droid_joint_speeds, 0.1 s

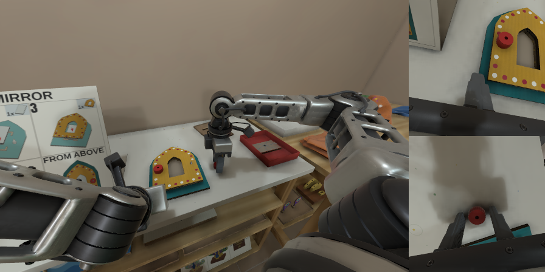R joints 99 72 -95 121 -86 92 -12, 363 -296 15, 0 0 -100, -88 48 0, 42. L joints 129 -4 -121 125 -120 57 -55, 374 -61 23, 64 -21 -74, -31 -95 0, 0. Torso joints 226. Base. Head -37 32. Camera 112 -53 341, 68 -51 -53, -60 -80 0

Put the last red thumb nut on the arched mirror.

[0.00, 0.00, 0.00, 0.00, 0.00, 0.00, 0.00, 0.98, 0.00, 0.00, 0.00, 0.00, 0.00, 0.00, 0.00, 1.00, 0.000, 0.000, 0.000, 0.00, 0.00, 0.00]
